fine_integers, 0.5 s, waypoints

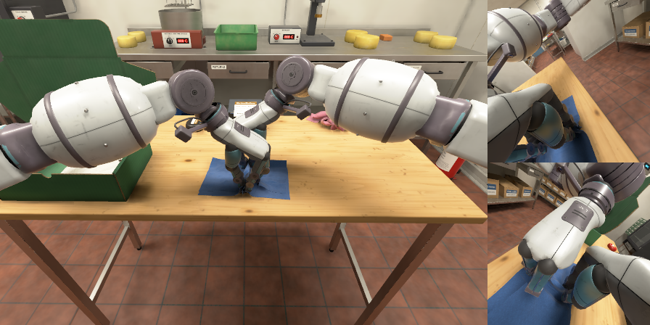R 784 -6 22, 1 1 -100, 1 100 1, 0, tips 21 45 154, 30 63 155, 5 61 154. L 697 -10 21, 1 0 -100, 1 100 0, 0, tips 19 -45 153, 31 -60 154, 6 -62 153. Base. Head 0 37. Camera 260 0 414, 80 0 -60, 0 -100 0
78356,-626,2157,153,31324,104,0,2120,4522,15434,2992,6293,15502,492,6124,15432,69701,-989,2063,96,31313,12,0,1866,-4502,15334,3121,-5975,15404,606,-6181,15312,0,0,0,-7,6497

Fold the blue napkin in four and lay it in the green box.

78448,-746,2791,142,31332,98,0,2503,8235,13827,2805,3854,14342,657,5154,14898,69724,-973,2812,98,31342,-7,0,2578,-7930,13896,2767,-3894,14429,667,-5404,14892,0,2,0,-10,6495
